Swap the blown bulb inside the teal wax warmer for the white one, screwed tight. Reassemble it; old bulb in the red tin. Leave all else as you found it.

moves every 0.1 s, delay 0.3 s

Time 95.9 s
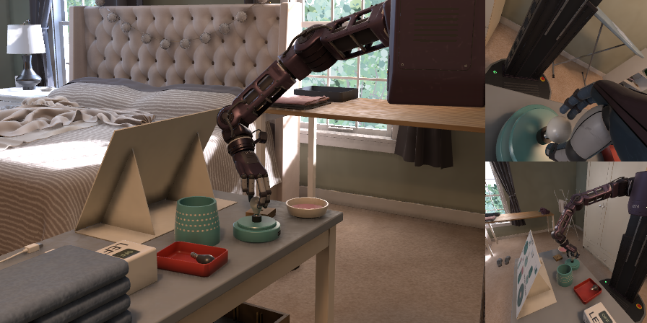C513 R507609617501600500546500411042t513512604i520566606m505566605r492534555l482533550e542522628

hold
hold
Rt500505500i500495499m501490500
Ri500495499
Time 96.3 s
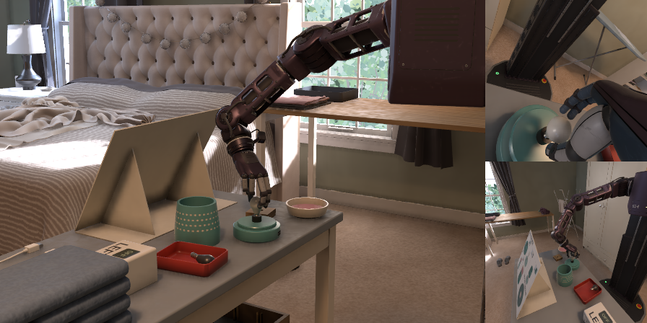C513 R507609617501600500547499412042t513512604i520566606m505566605r492534555l482533550e542522627

Rt500505500i500495500m500496500
Rt500504500i500496500m500497500
Rt500504500m499500500
Ri500499500m500498500
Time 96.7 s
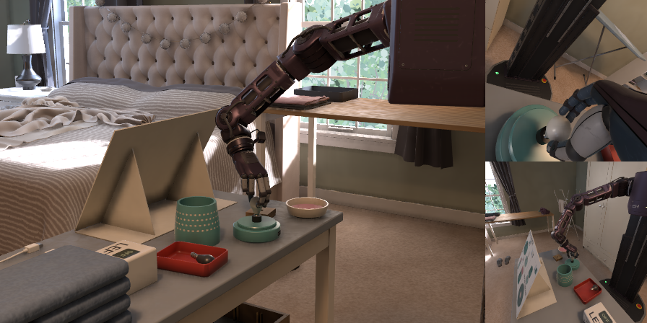C513 R507609617501600500547500412032t513516604i520562605m506558605r492534555l482533550e542522627

Rt501514497i500495499m500494498r500500498l501500498
Rt502523493i499490498m500489496
R501500498500502500500t502524492i499490497r500500498
R501501498500505500500t502525492i499488497m499487496r500500498l501500498
R501502498500517500500t503527490i498487496m499486495r500500498
R501502498501535500500t503529489i498486496r500500498l500500498
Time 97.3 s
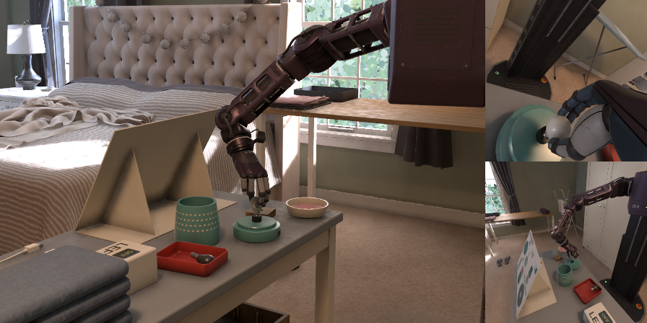C513 R507609617501600500547500412026t513519604i520558605m505557605r492534554l482533549e542522627

R501502498501549500500t503528490i498487496m500488495r500500498l500500498
R501502498500556500500t502524492i499489497m500490496r500500498
R501502498499557500500t501520494i499491498m500492497r500500498l500500498
R501502498500557500500t501516496i499494499m500494498r500500498
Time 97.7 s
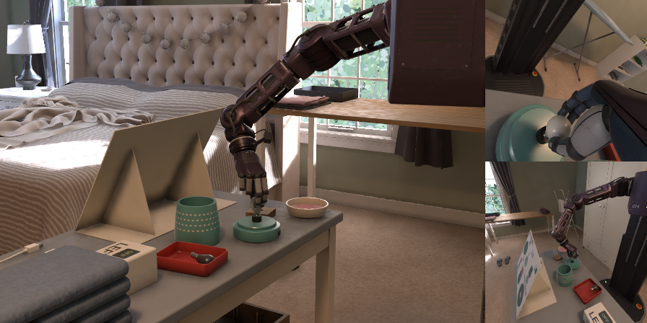C513 R507609617501600500525500403024t513520604i519557605m504555605r492534551l483533547e546521631

R501502498500557500500t501513497i499496499m501495499l500501498
R500502498500557501500t501511498i500497499m501496499r499501498
R500502498500557501500t501510498m501497499
R500502498499557501500t502513498m500496499l500501499e500493501
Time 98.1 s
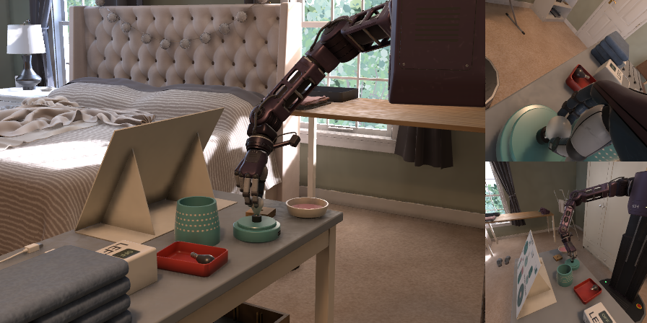C513 R507609617501600501452501412025t512519604i520557605m504556605r492534549l482533545e560517640

R500502498499557500500t503520495i499494499m500493498r500501500e506509501
R500502498500557500500t505525493i499493499m499491497e515526501
R501502498501557499500r500501500e514535498
R501502498500558499500t507523494m500492497
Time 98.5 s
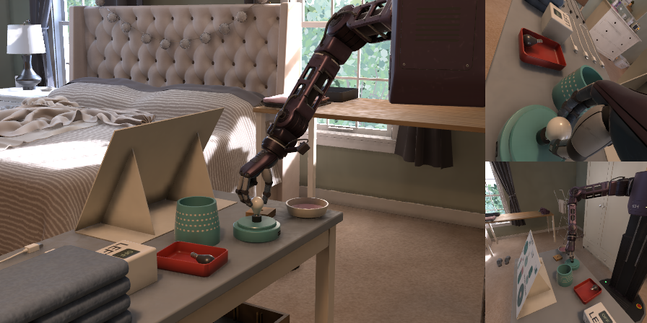C513 R507609617500600500404500470026t510517604i520556604m505556605r491535547l482534543e563511642

R501503498500558499500t506519495i499494498m500493497
R500503498500557500500t505516496i499495498e473520482
R500503497500557499500t504513497i499496499m500495498e462511478
R500503496500557499500t504512497i499496499e445490472
